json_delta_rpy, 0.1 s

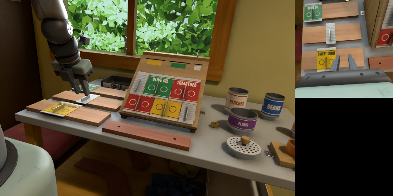R 510 144 98, 43 1 -90, 1 -100 0, 26. Base. Camera -46 -257 326, 90 27 -34, 31 -95 6

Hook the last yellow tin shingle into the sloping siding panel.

{"arm": {"position": {"x": -5.6, "y": 20.9, "z": -4.7}, "rotation": {"roll": -0.2, "pitch": 1.9, "yaw": 0.0}}}
